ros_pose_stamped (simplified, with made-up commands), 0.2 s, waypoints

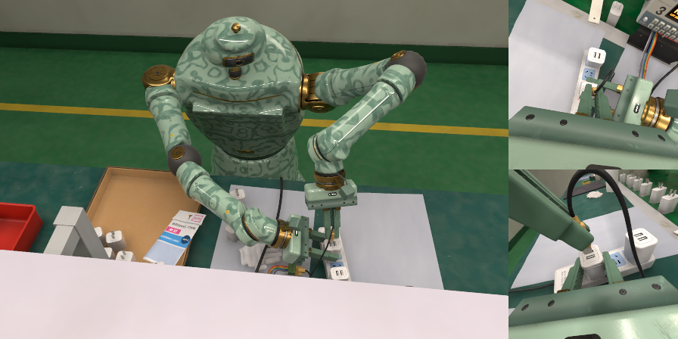R 665 292 802, -4 92 -39, 100 4 -1, 35. L 662 285 867, 47 11 -87, 21 -98 -1, 8. Camera 1291 221 1776, -66 -12 -74, -12 99 -4
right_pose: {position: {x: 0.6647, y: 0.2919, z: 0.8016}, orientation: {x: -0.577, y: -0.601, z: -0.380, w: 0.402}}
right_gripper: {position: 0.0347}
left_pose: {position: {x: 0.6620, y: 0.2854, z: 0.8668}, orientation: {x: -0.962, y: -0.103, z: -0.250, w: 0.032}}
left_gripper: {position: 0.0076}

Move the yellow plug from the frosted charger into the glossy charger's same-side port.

right_pose: {position: {x: 0.6648, y: 0.2916, z: 0.7976}, orientation: {x: -0.580, y: -0.602, z: -0.377, w: 0.397}}
right_gripper: {position: 0.0253}
left_pose: {position: {x: 0.6621, y: 0.2852, z: 0.8728}, orientation: {x: -0.962, y: -0.103, z: -0.249, w: 0.032}}
left_gripper: {position: 0.0000}
